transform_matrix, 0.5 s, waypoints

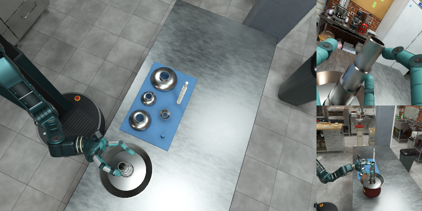R 702 -37 1211, 100 0 1, 0 -100 0, 76, tips 0 -66 153, 29 17 152, -35 20 152. Base. Camera 802 -28 2019, -15 31 -94, 82 58 6
matrix: -0.011 0.002 1.000 0.702 -0.004 -1.000 0.002 -0.037 1.000 -0.004 0.011 1.211; gripper: 0.076; thumb: 0.000 -0.066 0.153; index: 0.029 0.017 0.152; middle: -0.035 0.020 0.152
base: 0.000 0.000 0.000

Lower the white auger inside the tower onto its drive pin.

matrix: 0.001 0.001 1.000 0.648 -0.005 -1.000 0.001 -0.037 1.000 -0.005 -0.001 1.210; thumb: 0.000 -0.066 0.152; index: 0.028 0.016 0.152; middle: -0.036 0.020 0.153
